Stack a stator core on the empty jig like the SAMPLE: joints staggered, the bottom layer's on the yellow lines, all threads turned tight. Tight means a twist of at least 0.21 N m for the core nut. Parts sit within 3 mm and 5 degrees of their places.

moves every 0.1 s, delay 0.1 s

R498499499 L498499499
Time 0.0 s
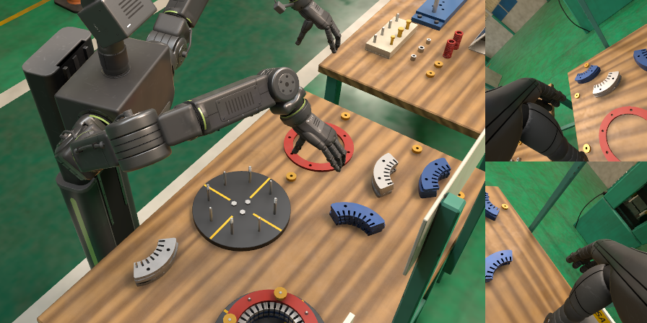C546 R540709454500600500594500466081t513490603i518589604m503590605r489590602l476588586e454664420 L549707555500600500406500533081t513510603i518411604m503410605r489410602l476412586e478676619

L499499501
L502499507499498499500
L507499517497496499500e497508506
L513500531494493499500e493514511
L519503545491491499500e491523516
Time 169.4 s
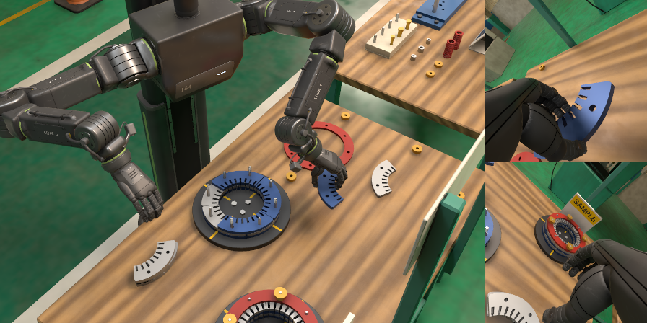C546 R446734441500600500579500439054t513506605i517573605m504572606r489572602l477575592e364708490 L554766483500600500400500505040t513487605i517434605m503434605r490432602l477430592e555685547

hold
hold
hold
hold
B498495501
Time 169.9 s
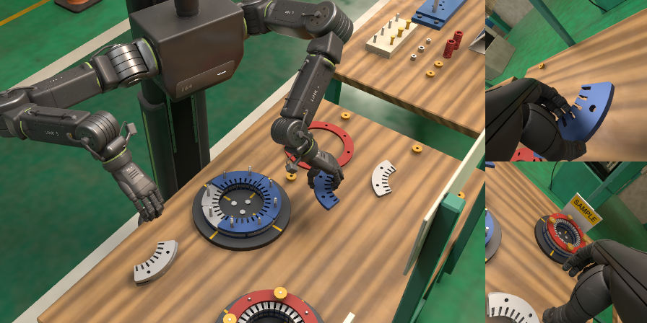C546 R447734441500600500579500439054t513506605i517573605m504572606r489572602l477575592e364708490 L552766483500600500400500505040t513487604i517434605m503434605r490432602l477431592e553685546

B493487504
B488477507
B483468509
B479459510
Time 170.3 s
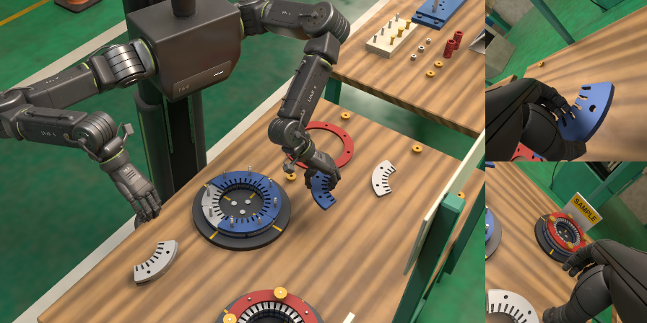C546 R445734441499600500579501439054t513506605i517573605m504572606r489572602l477575592e360709489 L550767483499600500400499504040t512487604i517434605m503434605r490432602l477431592e548685546

B476452512
B473446515
B471442516
B469439517
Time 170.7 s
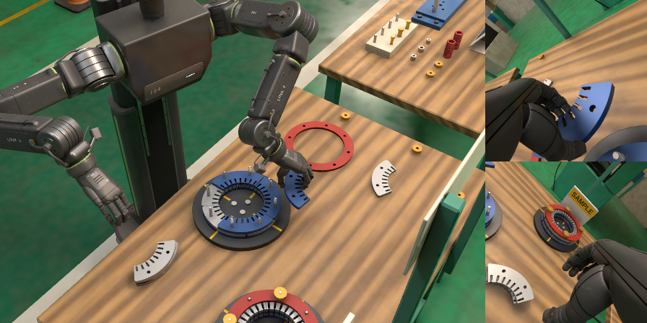C546 R427734437500600500582500442054t513506605i517573605m504572606r489572602l477575592e342709482 L530766483500600500400500500040t512487604i517434605m503434605r490432602l477431592e528685546

B469438517
B469438517
B470440516
B471443515
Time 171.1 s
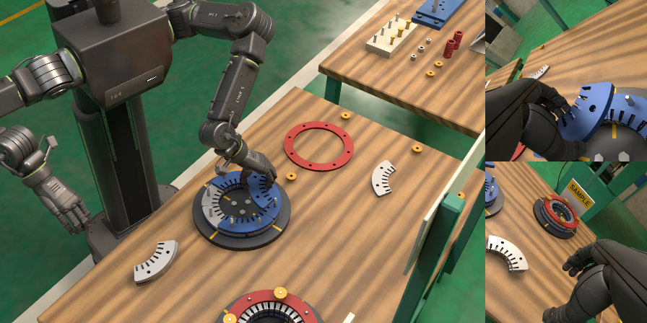C546 R405734431500600500584500446054t513506605i517573605m504572606r489572602l477575592e319709472 L506766483500600500400500495040t512487604i517434605m503434605r490432602l477431592e502685545

B474448514
B477454512
B481462510
B485471508
